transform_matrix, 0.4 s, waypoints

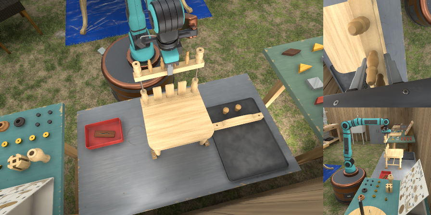R 369 -547 405, 0 0 -100, -40 92 0, 27. Base. Camera 460 -1000 970, -13 45 -88, 98 18 -6
matrix: -0.915 -0.403 0.004 0.369 -0.403 0.915 0.001 -0.547 -0.004 -0.001 -1.000 0.405; gripper: 0.027
base: 0.000 0.000 0.000

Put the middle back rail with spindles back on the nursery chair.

matrix: -0.914 -0.406 0.004 0.370 -0.406 0.914 0.001 -0.547 -0.004 0.000 -1.000 0.394; gripper: 0.018
